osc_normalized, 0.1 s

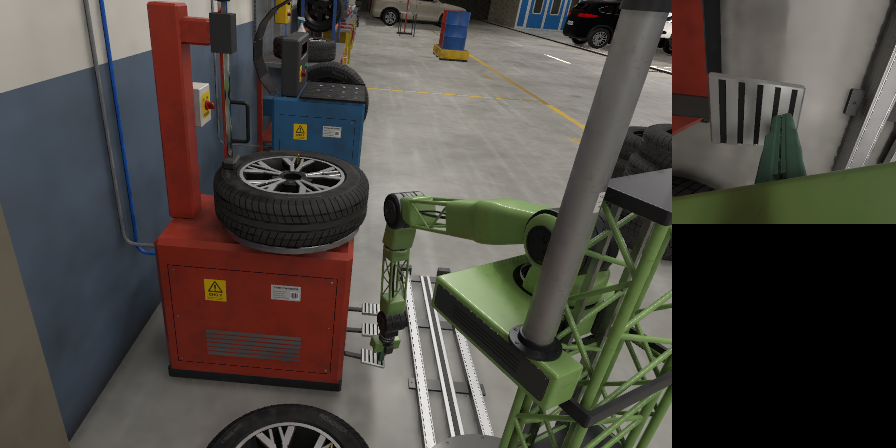R 733 -80 135, 17 -1 -99, -12 -99 -1, 0. Base. Camera -456 828 1500, 78 -43 -45, -45 -89 6

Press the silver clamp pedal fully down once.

[0.000, -0.001, 0.004, 0.000, 0.000, 0.000, 1.00, 0.000, 0.000, 0.000]
